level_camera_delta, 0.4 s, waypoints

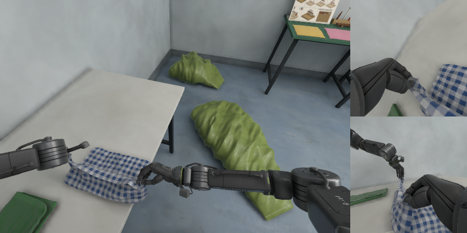R -115 555 186, -80 48 -36, -57 -41 72, 0, tips 12 41 102, 18 47 106, 3 46 106, -11 40 102, -23 41 92. L -406 541 279, -15 99 1, 68 11 -72, 0, tips 14 -37 102, 17 -48 106, 4 -45 103, -11 -42 103, -23 -43 92. Base. Head 0 49. Camera 1460, 0 75 66, 100 0 0

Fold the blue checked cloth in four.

R510515522484511515500t503507497i499490496m501496498r500501500l500500500 L511512524498497504500t500492497i500509497m500500500l500500500 B500500500
